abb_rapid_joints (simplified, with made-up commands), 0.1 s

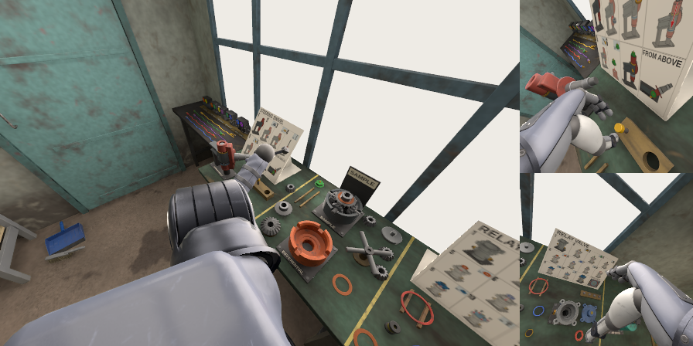R joints 106 47 -72 115 78 -98 65, 501 -167 473, 0 0 -100, 100 0 0, 96, tips 15 -12 123, 21 106 124, 4 106 125, -13 107 122, -28 104 102. L joints -7 30 41 101 -2 -93 54, 310 664 111, 0 0 -100, 2 -100 0, 32, tips 15 -24 124, 24 -70 126, 7 -70 126, -9 -40 66, -21 -39 59. Torso joints 731. Base. Head 68 43. Camera 82 77 695, 28 68 -68, 93 -38 0
T_ROB_R: MoveAbsJ [105.8,46.7,-72.3,114.6,77.6,-97.7,64.9], v10, fine, tool0;
T_ROB_R: g_MoveTo 96.0;
T_ROB_R: Set_thumb [14.9,-12.0,123.1];
T_ROB_R: Set_index [21.1,105.6,124.2];
T_ROB_R: Set_middle [3.9,106.3,125.3];
T_ROB_R: Set_ring [-12.6,106.7,121.6];
T_ROB_R: Set_little [-28.1,104.4,102.2];
T_ROB_L: MoveAbsJ [-7.4,30.4,41.2,101.0,-1.9,-92.5,53.5], v10, fine, tool0;
T_ROB_L: g_MoveTo 31.5;
T_ROB_L: Set_thumb [15.4,-23.6,124.2];
T_ROB_L: Set_index [23.8,-70.0,125.5];
T_ROB_L: Set_middle [6.6,-70.4,125.6];
T_ROB_L: Set_ring [-9.5,-40.0,66.1];
T_ROB_L: Set_little [-21.0,-39.4,59.2];
Set_torso [730.6];
Set_base [0.0,0.0,0.0];
Set_head [67.9,42.9];

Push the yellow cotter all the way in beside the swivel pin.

T_ROB_R: MoveAbsJ [105.8,46.7,-72.3,114.7,77.7,-97.7,65.0], v10, fine, tool0;
T_ROB_L: MoveAbsJ [-8.0,29.8,40.2,100.0,-2.3,-90.9,55.0], v100, fine, tool0;
T_ROB_L: g_MoveTo 31.8;
T_ROB_L: Set_thumb [15.5,-23.2,124.3];
T_ROB_L: Set_middle [6.6,-69.7,125.2];
T_ROB_L: Set_ring [-9.5,-39.9,66.1];
T_ROB_L: Set_little [-21.5,-39.4,58.6];
Set_base [0.2,0.0,0.0];
